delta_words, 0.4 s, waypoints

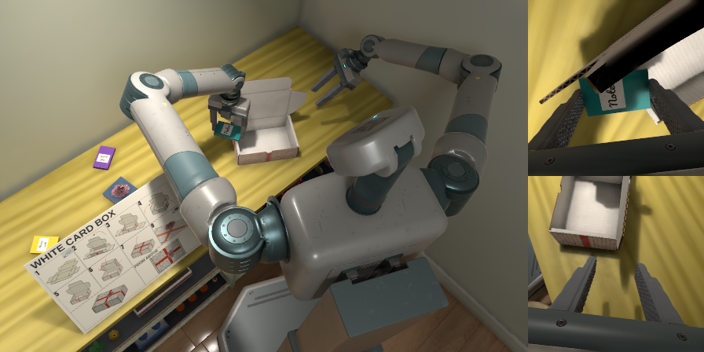R 292 1205 1031, -56 82 -13, -19 3 98, 56. L -16 1271 910, 0 100 0, 97 0 -26, 91. Base. Camera 1367, 7 86 50, 100 -8 0

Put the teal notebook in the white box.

R right 0 L right 131 up 11 away 9 ccw 27 close 4 B500500500
